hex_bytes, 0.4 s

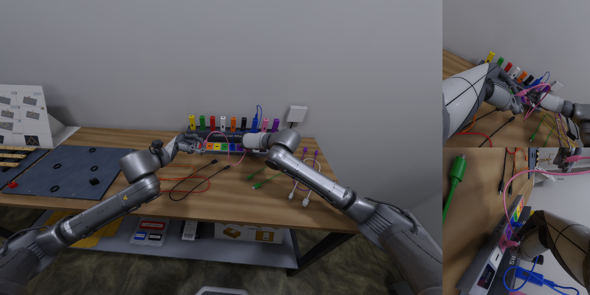R 128 498 574, 7 64 77, -100 0 9, 2, tips 17 39 134, 17 65 135, 7 49 67, -11 46 60. L -62 398 443, 92 34 17, 19 0 -98, 0, tips 18 -42 122, 20 -63 123, 7 -49 68, -11 -47 60. Base. Head 4 42. Camera 558, 0 67 74, 100 0 0

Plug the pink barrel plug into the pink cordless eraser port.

83D7FE839800800800FFF800800800800800800800800800800800800800800800800800800FFF800800800800800800800800800800800800800800800800800
